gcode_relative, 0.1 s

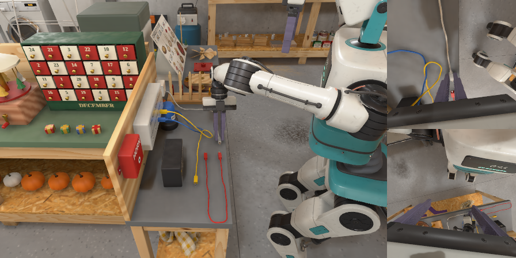R 282 -116 368, 0 0 -100, 0 100 0, 128. L 461 80 20, -15 31 -94, -90 -43 0, 13. Base. Camera 224 845 696, 33 -71 -62, -92 -40 -2

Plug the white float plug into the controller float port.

T2 G91 G1 X0.0 Y0.0 Z0.0 A0.0 B0.0 C0.0 S0.0
